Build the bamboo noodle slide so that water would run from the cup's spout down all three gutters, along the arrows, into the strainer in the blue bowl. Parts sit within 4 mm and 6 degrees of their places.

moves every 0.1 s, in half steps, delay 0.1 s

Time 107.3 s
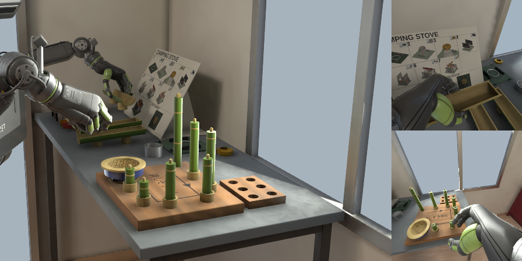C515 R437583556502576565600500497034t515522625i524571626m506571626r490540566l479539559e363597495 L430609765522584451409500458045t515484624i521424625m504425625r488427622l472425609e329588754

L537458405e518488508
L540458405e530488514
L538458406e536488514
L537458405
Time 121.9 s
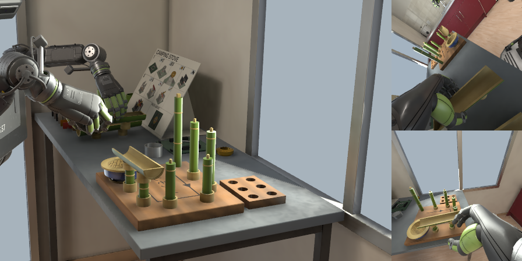C515 R437583556502576565600500497034t515522625i524571626m506571626r490540566l479539559e363597495 L429616720519598508459500591046t516486624i521425625m504424625r487426622l472429609e342580758

L501420443
L500440418
L500456402
L500466397
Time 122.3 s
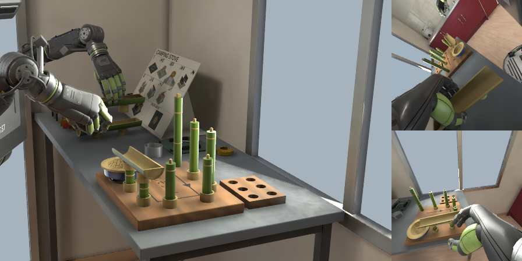C515 R437583556502576565600500497034t515522625i524571626m506571626r490540566l479539559e363597495 L428600706519598508459500591046t516486624i521425625m504424625r487426622l472429609e351580760

L500470397
L499472398
L499472395t499488499i499507499m501505499r500501500e625488476
L499470395e632476463
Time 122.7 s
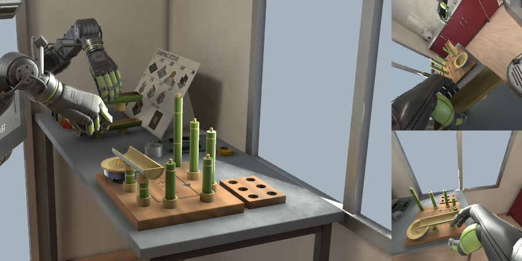C515 R437583556502576565600500497034t515522625i524571626m506571626r490540566l479539559e363597495 L428594683519598508459501591046t516486624i521425625m504424625r487426622l472429609e374580760

L500470397e631468447
L500472397
L503472397
L510474396
